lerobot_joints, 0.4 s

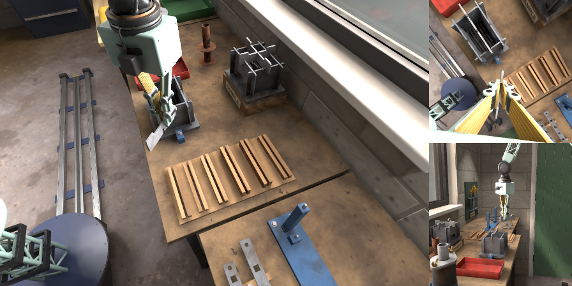R joints 1 38 118 -1 24 -47, 694 -16 1004, -1 -1 -100, 74 -68 0, 4. Torso joints 244. Camera 679 -438 1429, 19 55 -81, 93 -37 -3
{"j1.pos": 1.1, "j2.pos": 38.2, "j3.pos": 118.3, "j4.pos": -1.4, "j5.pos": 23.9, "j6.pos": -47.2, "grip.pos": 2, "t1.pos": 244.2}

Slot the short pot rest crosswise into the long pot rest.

{"j1.pos": -4.0, "j2.pos": 39.1, "j3.pos": 115.6, "j4.pos": -0.1, "j5.pos": 25.6, "j6.pos": -25.5, "grip.pos": 0, "t1.pos": 244.2}
